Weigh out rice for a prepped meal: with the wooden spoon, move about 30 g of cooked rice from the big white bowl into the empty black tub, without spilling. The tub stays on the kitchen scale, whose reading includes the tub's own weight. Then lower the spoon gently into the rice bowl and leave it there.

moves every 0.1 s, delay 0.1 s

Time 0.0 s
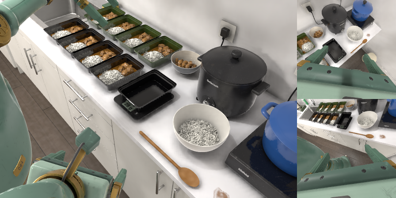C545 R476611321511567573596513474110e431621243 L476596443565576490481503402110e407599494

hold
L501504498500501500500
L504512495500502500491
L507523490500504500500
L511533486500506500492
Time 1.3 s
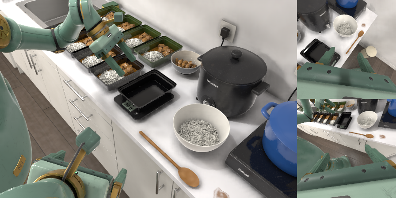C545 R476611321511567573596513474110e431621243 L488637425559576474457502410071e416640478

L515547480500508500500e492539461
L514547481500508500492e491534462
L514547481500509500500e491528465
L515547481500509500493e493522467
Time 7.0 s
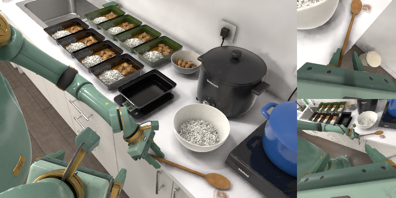C545 R476610321511567573596513474110e431621243 L513702380560577478466500406036e429659444

L517495492500498500500
L520495494500498499500
L520496495500498499500
L520498494500497500500
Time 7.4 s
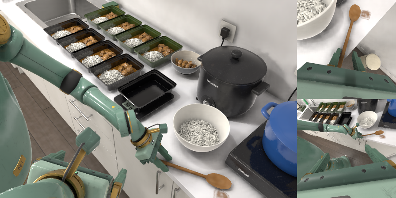C545 R476610321511567573596513474110e431621243 L522701376561576480469500405036e435657437

L520499493
L520499492500498500500
L518500493500498500500
L514502496500498500500
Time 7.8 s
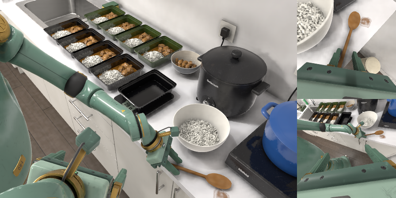C545 R476610321511567573596513474110e431621243 L530701373561577482472500404036e441654430

L510503497
L504505500500499499500
L499505501
L497504502
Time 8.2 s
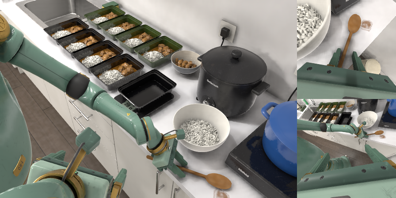C545 R476610321511567573596513474110e431621243 L533703372562577483473500404036e443653427

L498501501500500500500
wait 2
L500500501501500501482
L501500501501500501464
hold
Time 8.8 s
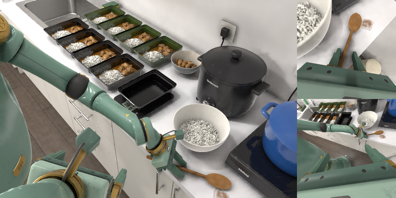C545 R476610321511567574596513474110e431621243 L532703373562577483473501404019e443654427

hold
hold
hold
hold
L500493501e498502500
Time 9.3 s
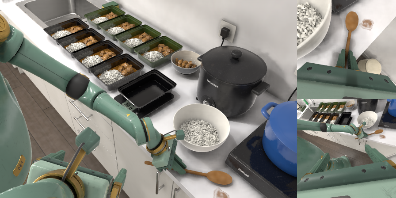C545 R476610321511567574596513474110e431621243 L533703373562577484473501404010e443654427

L500485501
L499474500
L499466501
L498458502500500502500
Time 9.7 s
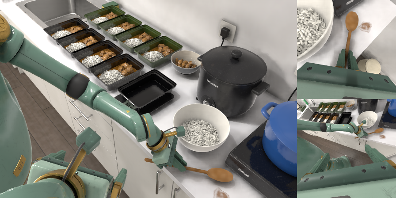C545 R476610321511567574596513474110e431621243 L532696373562577484473501404010e443653429

L496453505501500504500
L493451510502500505500
L490452515502500507500
L486456521502500510500e509489507
